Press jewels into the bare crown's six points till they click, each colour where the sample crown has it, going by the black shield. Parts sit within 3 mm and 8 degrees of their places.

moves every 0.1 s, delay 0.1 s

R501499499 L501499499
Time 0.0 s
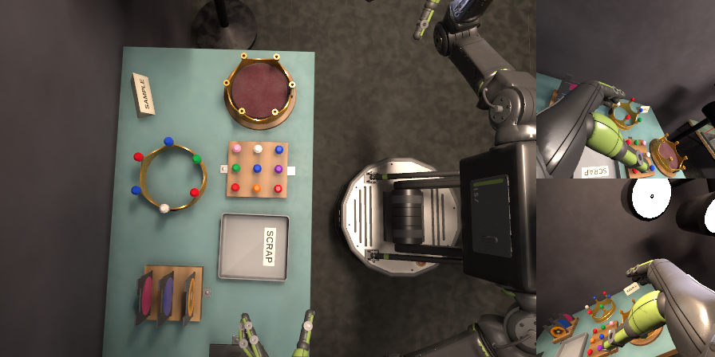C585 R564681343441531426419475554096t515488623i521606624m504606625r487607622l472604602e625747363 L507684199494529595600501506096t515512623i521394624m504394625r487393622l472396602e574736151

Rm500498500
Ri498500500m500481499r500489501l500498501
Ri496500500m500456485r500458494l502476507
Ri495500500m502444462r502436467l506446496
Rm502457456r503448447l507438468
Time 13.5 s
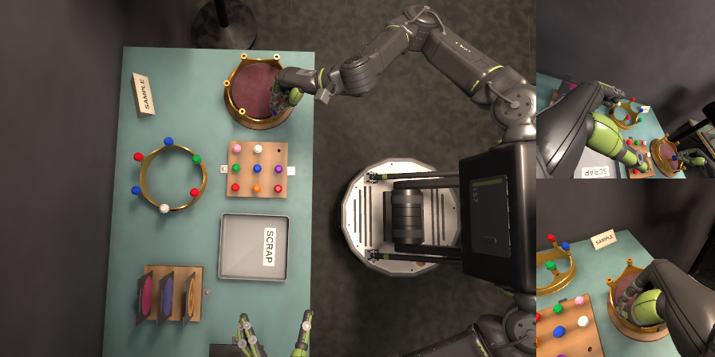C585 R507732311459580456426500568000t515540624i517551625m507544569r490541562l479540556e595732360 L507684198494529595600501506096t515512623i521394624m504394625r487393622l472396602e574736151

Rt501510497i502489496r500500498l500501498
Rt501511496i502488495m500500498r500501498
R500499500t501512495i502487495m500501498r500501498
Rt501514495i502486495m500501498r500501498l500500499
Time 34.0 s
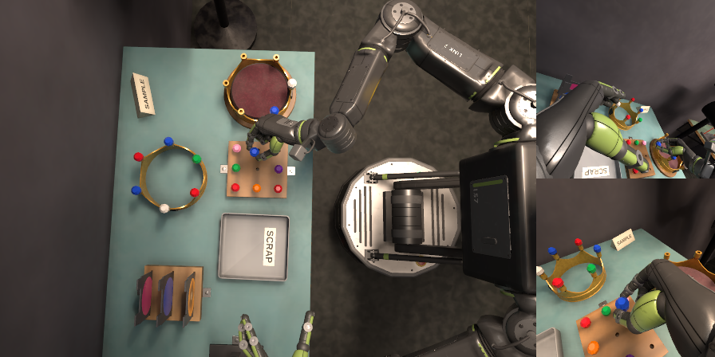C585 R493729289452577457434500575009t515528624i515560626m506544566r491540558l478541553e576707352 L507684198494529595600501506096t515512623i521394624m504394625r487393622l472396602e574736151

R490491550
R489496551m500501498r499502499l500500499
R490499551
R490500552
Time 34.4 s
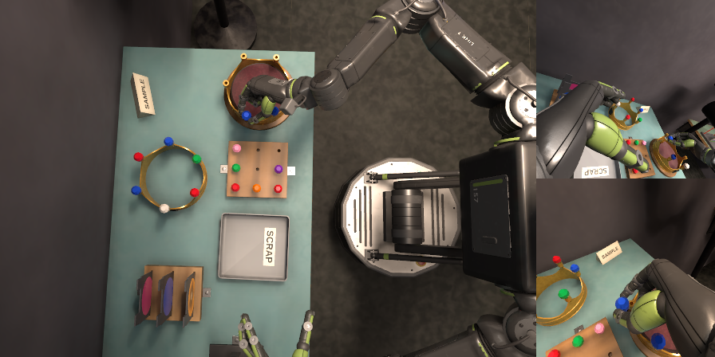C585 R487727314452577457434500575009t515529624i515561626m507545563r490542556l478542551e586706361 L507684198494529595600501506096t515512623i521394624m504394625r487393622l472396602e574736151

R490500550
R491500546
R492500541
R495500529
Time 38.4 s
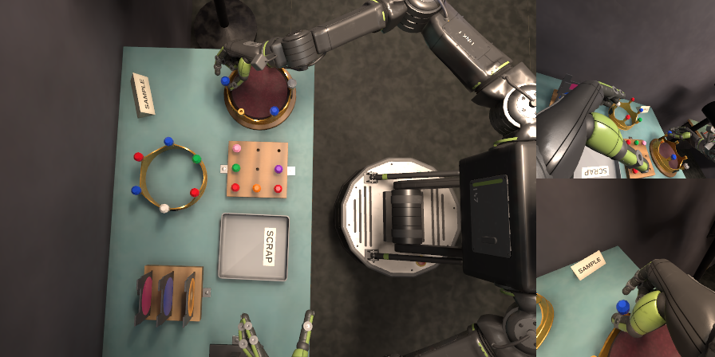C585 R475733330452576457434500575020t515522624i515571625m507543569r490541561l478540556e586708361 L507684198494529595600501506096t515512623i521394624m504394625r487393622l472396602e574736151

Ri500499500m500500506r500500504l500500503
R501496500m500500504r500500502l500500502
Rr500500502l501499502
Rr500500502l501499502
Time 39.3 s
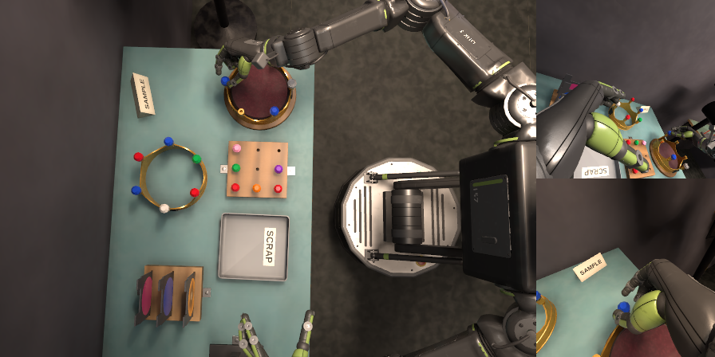C585 R476732330452576457434500575012t515528624i515566625m507543574r490540566l479539559e586708362 L507684198494529595600501506096t515512623i521394624m504394625r487393622l472396602e574736151

Rt500504500i500496500
Rt500504500i500496500
Rt500504500i500495500
Rt500504500
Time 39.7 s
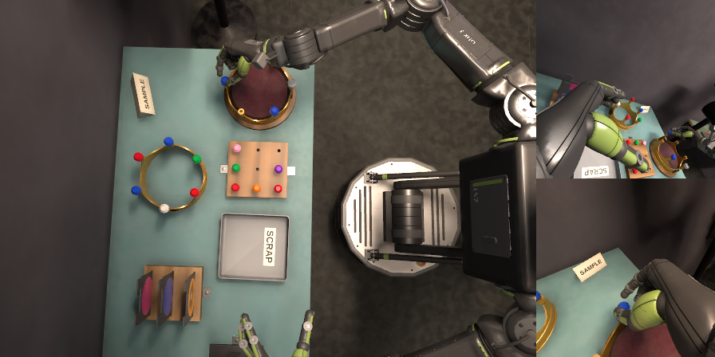C585 R476732330452576457434500575004t515534624i515561625m507543574r490540566l479539559e586708362 L507684198494529595600501506096t515512623i521394624m504394625r487393622l472396602e574736151

Rt500504500i501495500
Rt500504500i501495500
Rt500504500i501495500
Rt499504500i500495500
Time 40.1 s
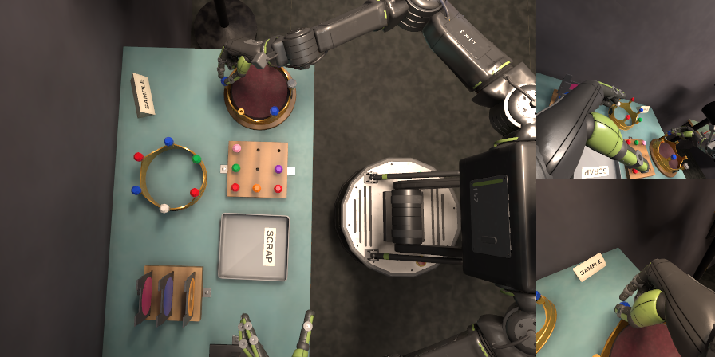C585 R476732330452576457434500575000t515538624i516556626m507543574r490540566l479539559e586708362 L507684198494529595600501506096t515512623i521394624m504394625r487393622l472396602e574736151

Rt499505500i500496500
Rt500502499
R501501500t501509497i502491497m500500499r500500499l500501499
R501504500t502515495i503484494m500500497r500500497l501500497
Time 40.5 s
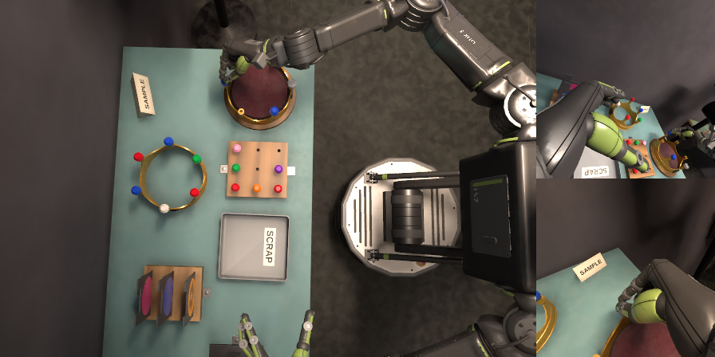C585 R476732330452576457434500575000t515541624i517552626m507543574r490540566l479539559e586708362 L507684198494529595600501506096t515512623i521394624m504394625r487393622l472396602e574736151

R501507500t501507498i501492497l501500497
R501509500t500505499i500495499m500500497r500500497l501500497e500501500
R501513500t501510496i501489496m500500497r500500497e500501500
R501517500t501517494i503482493m500500497l500500498
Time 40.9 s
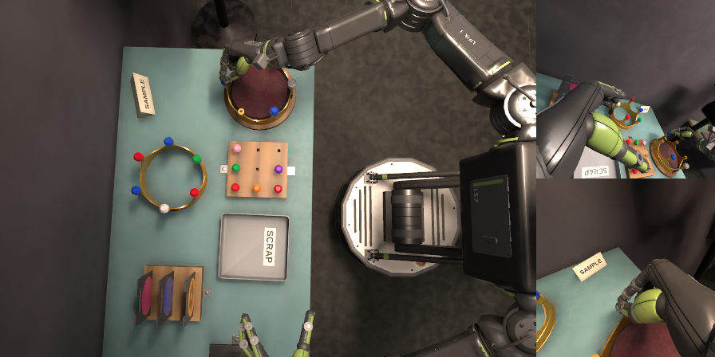C585 R476733330451575457434500575000t516542624i517552626m507543571r490540563l479539556e586708362 L508684198494529595600501506096t515512623i521394624m504394625r487393622l472396602e574736151

R500518500501500498500t501518493i503481492m500500497r500500497l500500498
R500516501m500500497l500501498
R501504501m500500497r500501497l500501498
R501492501m500500497l500501498
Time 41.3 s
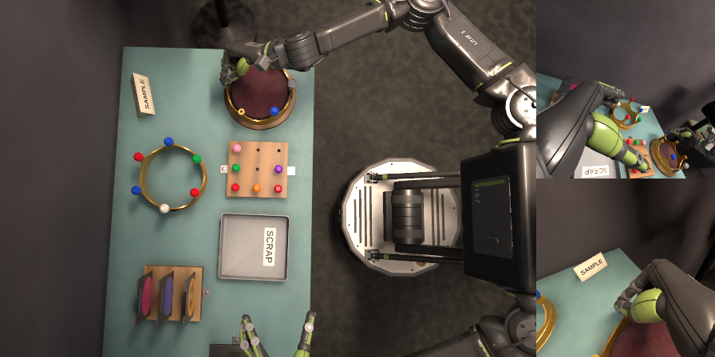C585 R476733330451576457434499575000t518541625i518551626m507543566r490540559l479540553e586708362 L508684198494529595600501506096t515512623i521394624m504394625r487393622l472396602e574736151

R500491500r500501498l500501498
Rt500514495i502486495m500501498r500501498
Rm500501499r500501499
Rt500513496i500488495m500501500r499502500
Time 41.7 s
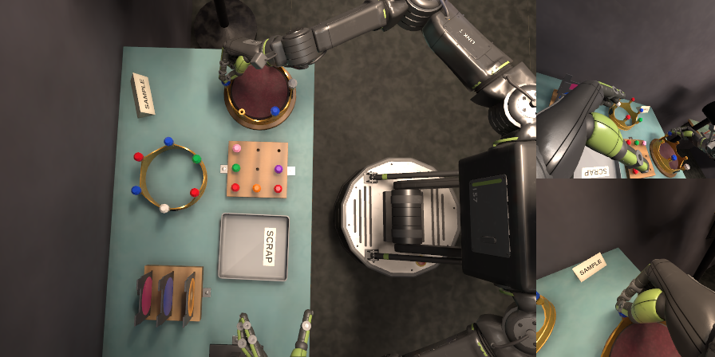C585 R475732330452577457434500575000t516542625i521550626m507544564r490541557l478541551e586707362 L507684199494529595600501506096t515512623i521394624m504394625r487393622l472396602e574736151

Rt499502500i495501500m500500503r500500503l501499503
Ri495502500m500499506r500499505l501499505
Rm500499507r500498506l501499506
R501498500t501511496i501490496m500500501r499500500l500501500
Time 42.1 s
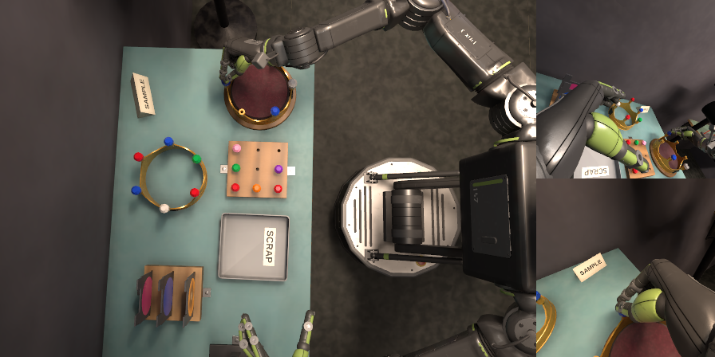C585 R476731330452577457434500575000t515541625i517553626m507544568r490541561l479540555e586707362 L507684198494529595600501506096t515512623i521394624m504394625r487393622l472396602e574736151

R501498500t501507498i501493498m500501498r500501498l500501498
Rm500500497
R501499500m500500499
Rt501505498i501494498l500499501
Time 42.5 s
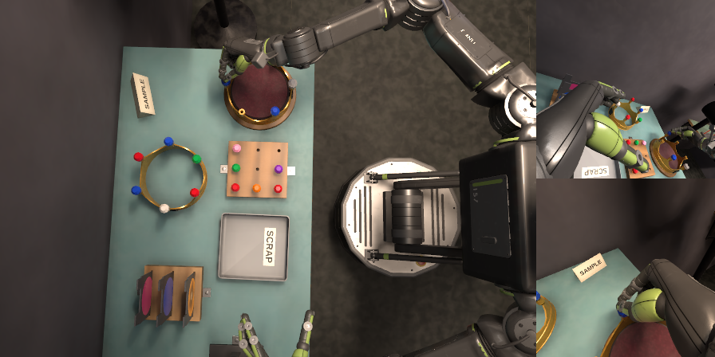C585 R476731330452577457434500575000t515542625i517552626m507544567r490542560l478540554e586706362 L507684198494529595600501506096t515512623i521394624m504394625r487393622l472396602e574736151

Ri500495498m500500501r500500501
R501500500t500505498m500500502
R501503500i501495498
R501507500t501505498
R501512500t501506498i502493498m500500499
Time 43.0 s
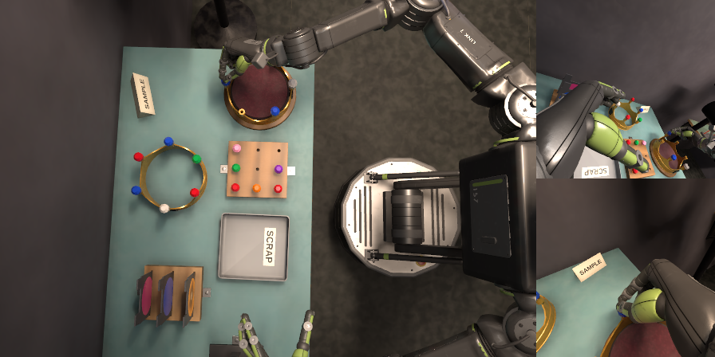C585 R476733330451576457434500575000t516541625i517552625m507544569r490542561l478540555e586707362 L507684198494529595600501506096t515512623i521394624m504394625r487393622l472396602e574736151

R501515500t500508497i501492497m500500499
R501520501t499511497i501489496
R500523501t498512496i501488495r500500499l501500499
R500523501t498513496i501486495m500500499
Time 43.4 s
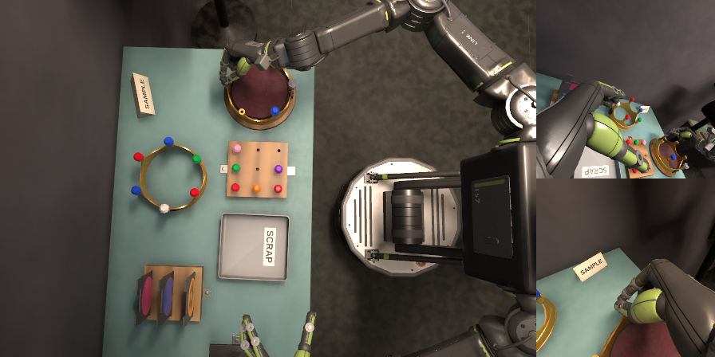C585 R476734330449575457434498575000t518542625i518552626m507544568r490542561l478540555e587708362 L508684198494529596600501506096t515512623i521394624m504394625r487393622l472396602e574736151

R500516501t498514495i502484494m500500498r500500498l500501498
R499500501t498516495i502483493
R498491501t498517494i502482492m500500498r499501498
R498490500t498519494i498482492m500501498l500501499
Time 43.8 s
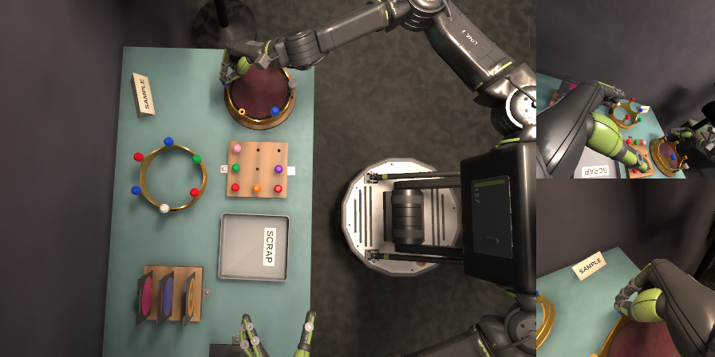C585 R476733330452576457434500575000t516542625i519551626m507544566r490542559l478541553e586707362 L507684198494529595600501506096t515512623i521394624m504394625r487393622l472396602e574736151

Rt501520493i501481492m500501498r500501498
Rt501514494i502487495
Rt501508497i500491497m500500501r500500501l501500500
Rt501501499i500499500m500499503r500499503l501499502
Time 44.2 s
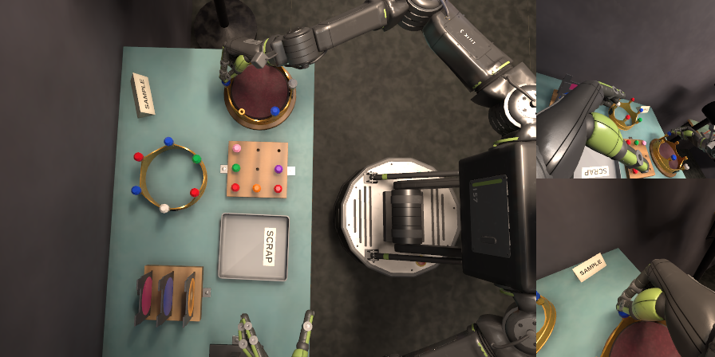C585 R476731330452577457434500575000t514541625i517550625m507545565r490542558l478542552e586707362 L507684198494529595600501506096t515512623i521394624m504394625r487393622l472396602e574736151

Rm500499506r500498505l501498504
Rt501509497i501493498
Rt501509498i501493498m499500500r499500500l501500500
R502496495500501500500t501504498i501498499m500500499r500500499l500500499
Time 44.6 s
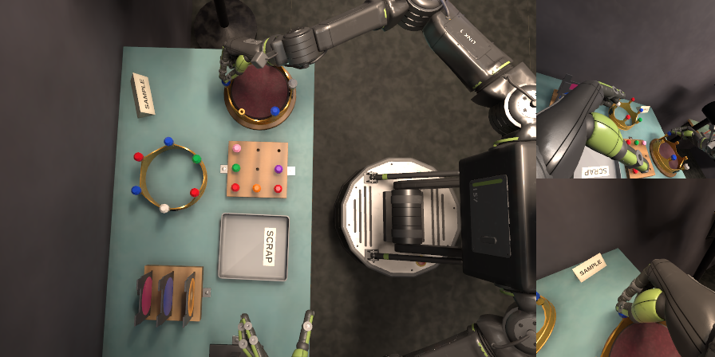C585 R476731330452577458434500575000t515541625i517552626m506544569r490541561l479540555e586707362 L507684198494529595600501506096t515512623i521394624m504394625r487393622l472396602e574736151

R503492490t500492500i499509501m500500502r500500502l500500501
R505491476501502500500t500482499i498520501m500500505r500499505l500499504
R507492461501504500500t500481499i498522500m500500505
R508495450501505499500r500500502
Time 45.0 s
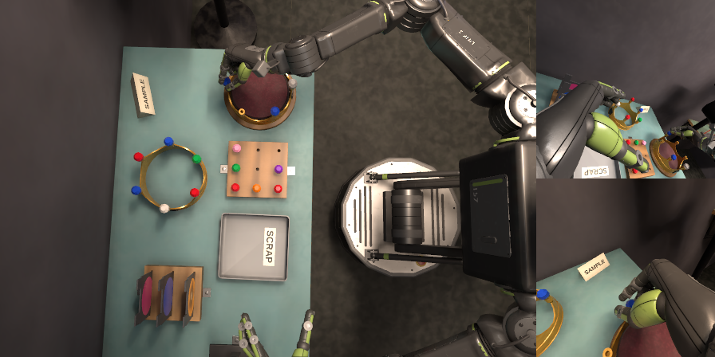C585 R477728318450577460437500578017t515524624i515569626m506544573r490540565l479539559e583706359 L507684199494529595600501506096t515512623i521394624m504394625r487393622l472396602e574736151

R509497445501505499500t500494500r500500501l500500501
R510499443501505499500
R510501444501505499500
R509509447501505499500i500499500
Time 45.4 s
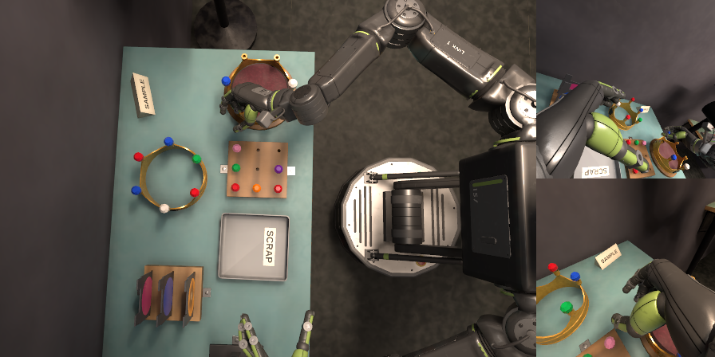C585 R481729293449579465444500583023t515521625i515573626m506544574r490540566l478539559e572706348 L507684198494529595600501506096t515512623i521394624m504394625r487393622l472396602e574736151

R508519449500505499500
R507530461500505499500
R505538474501505499500
R503535487
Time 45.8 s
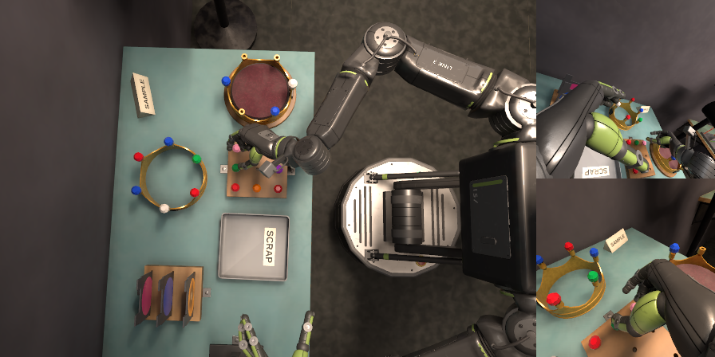C585 R483741279448580470449500586022t515521625i515572626m506544574r490540566l478539559e565711335 L507684198494529595600501506096t515512623i521394624m504394625r487393622l472396602e574736151

R502524496500502500500
R501512500
hold
R501499501
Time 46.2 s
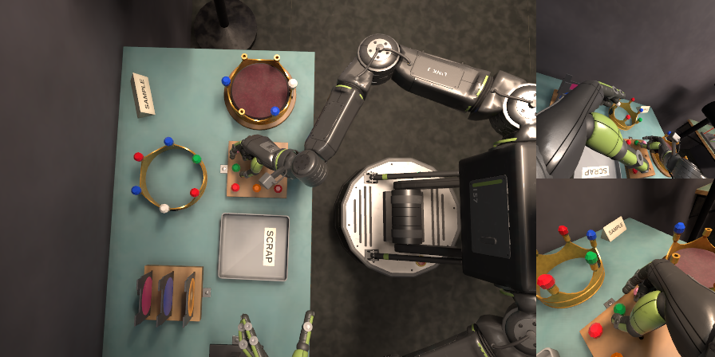C585 R483748278447580471451500587022t515521625i515572626m506544574r490540566l478539559e564714333 L507684198494529595600501506096t515512623i521394624m504394625r487393622l472396602e574736151

hold
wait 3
R501498502
hold
hold
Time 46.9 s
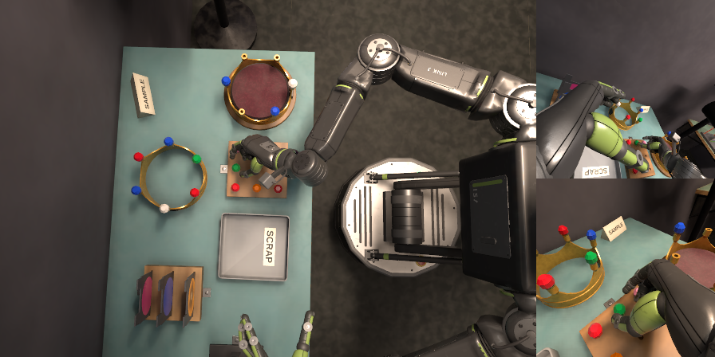C585 R483748278448580471451500587022t515521625i515572626m506544574r490540566l478539559e564714333 L507684198494529595600501506096t515512623i521394624m504394625r487393622l472396602e574736151

hold
R500503499
R498508498
R497513498
R497515498
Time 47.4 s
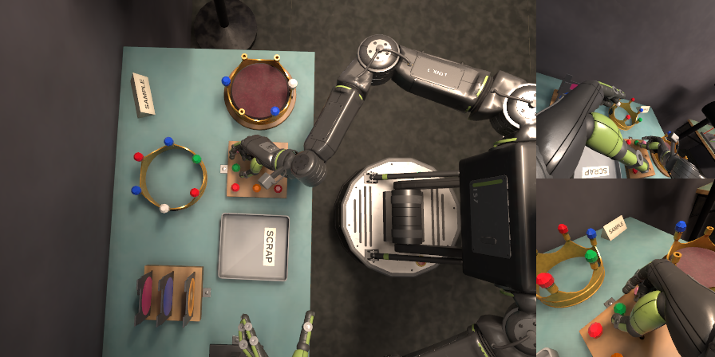C585 R482752277448580471451500587022t515521625i515572626m506544574r490540566l478539559e564716332 L507684198494529595600501506096t515512623i521394624m504394625r487393622l472396602e574736151

R499514499
R501510500
R501504500
hold
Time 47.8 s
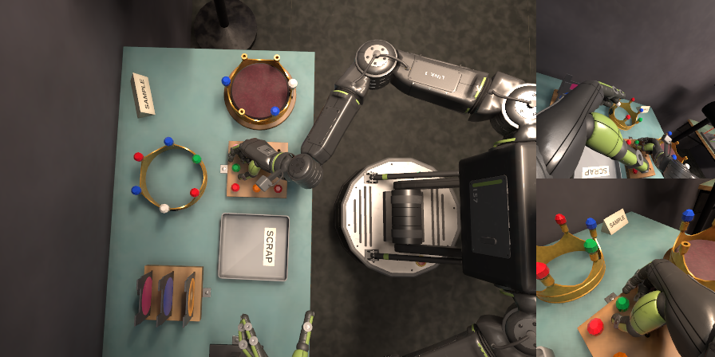C585 R481756277448580471451500587022t515521625i515572626m506544574r490540566l478539559e564718331 L507684198494529595600501506096t515512623i521394624m504394625r487393622l472396602e574736151

R501499501
hold
Rt500506500i500494500
hold
Ri500494500
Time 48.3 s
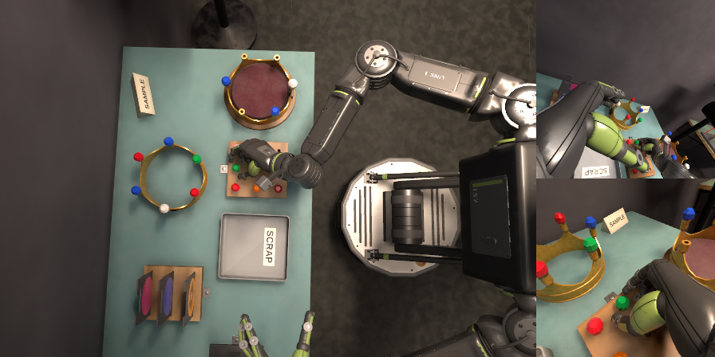C585 R481756277448580471451500587016t515525625i515568626m506544574r490540566l478539559e564718331 L507684198494529595600501506096t515512623i521394624m504394625r487393622l472396602e574736151

Rt500505500i500494500
Rt500505500i500494500
Rt500505500i500494500
Rt500502499i500496499
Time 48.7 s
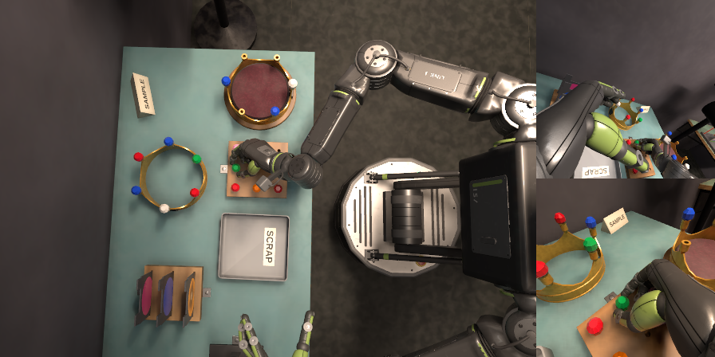C585 R481756277447580471451500587010t515529625i515563626m506544574r490540566l478539559e564718331 L507684198494529595600501506096t515512623i521394624m504394625r487393622l472396602e574736151

Rt501509497i502490496m500500499r500500499l501500499
Rt502515495i503484494m500500497r500500497l501500497
Rt502518494i503484494
R501498500m500500497r500500497
R501493500m500500497r500500497l501501498
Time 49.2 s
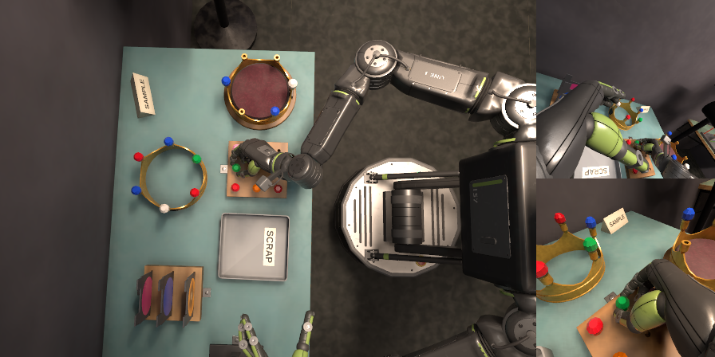C585 R481756277448580471451500587008t515530624i516562625m507544571r490540563l479539557e564718331 L507684198494529595600501506096t515512623i521394624m504394625r487393622l472396602e574736151

R501484501m500500497l501501498
R502471502m500500497r500500497l500501498
R502460504
R503453511m500500497r500501497l500500498
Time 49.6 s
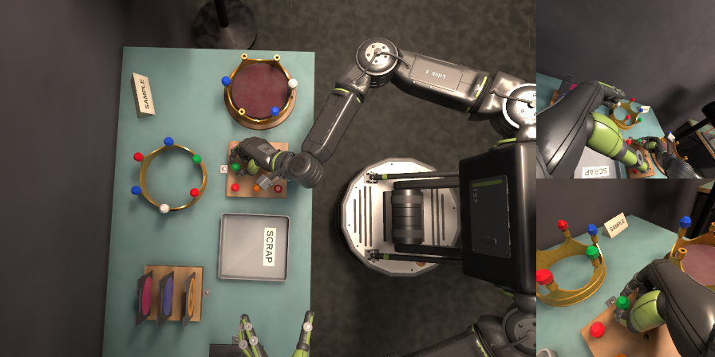C585 R482748277447580471451500587008t515530624i516562625m507544568r490540560l479540554e564713332 L507684198494529595600501506096t515512623i521394624m504394625r487393622l472396602e574736151

R504452520
R506461533m500500497r500501498l500501498
R508471544
R509484551m500501498r500501498l500501499
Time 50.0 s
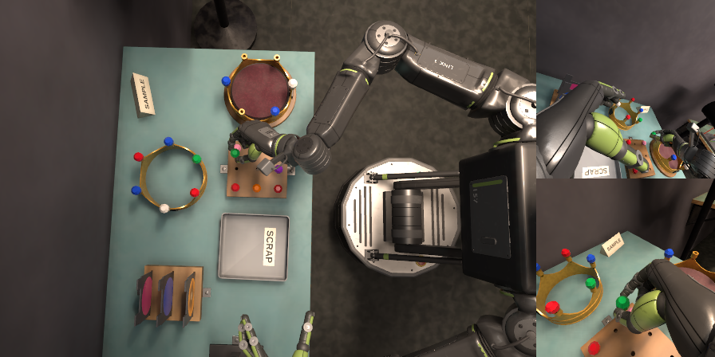C585 R483730288447580471451500587008t515530624i516562625m507544565r490541558l479541552e568705342 L507684198494529596600501506096t515512623i521394624m504394625r487393622l472396602e574736151

R510493553
R510498554
R510499554m500500499r499502499l500501499
R510499554500500499500
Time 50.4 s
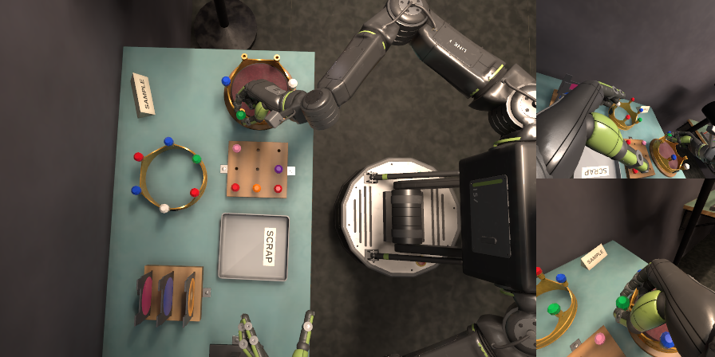C585 R488727314447580470451500587009t515530624i516562625m507545563r490542556l478542551e581704357 L507684198494529595600501506096t515512623i521394624m504394625r487393622l472396602e574736151

R510499553
R509500552
R509500553
R509500550500501500500
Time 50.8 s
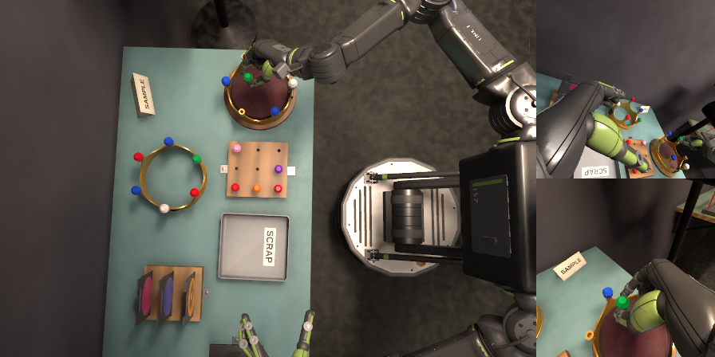C585 R491727337448580470451500587009t515530624i516562625m507545562r490543555l478542551e595704368 L507684198494529595600501506096t515512623i521394624m504394625r487393622l472396602e574736151

R508500542
R506501530
R504501518
R502500507
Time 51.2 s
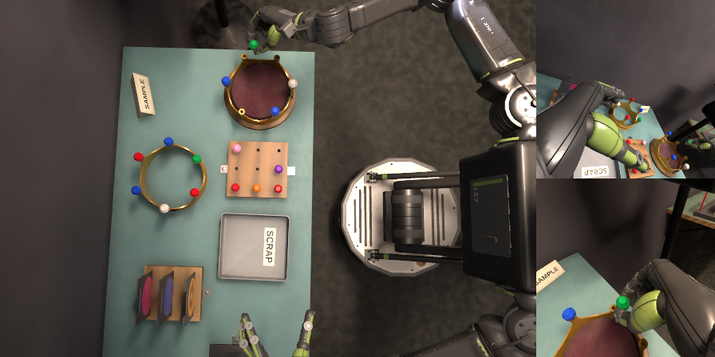C585 R494728351448580471451500587009t515530624i516562625m507545562r490543555l478542551e602704372 L507684199494529595600501506096t515512623i521394624m504394625r487393622l472396602e574736151

hold
hold
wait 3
R501499498
hold
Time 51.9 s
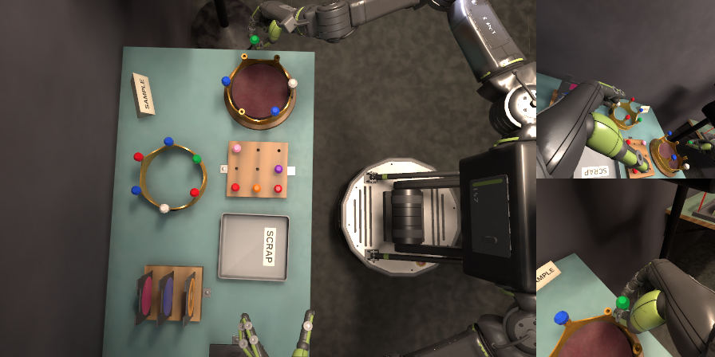C585 R494728352447580471451500587009t515530624i516562625m507545562r490543555l478542551e602704372 L507684199494529595600501506096t515512623i521394624m504394625r487393622l472396602e574736151

hold
R501498499
hold
R499498497
R494499495
R489501492
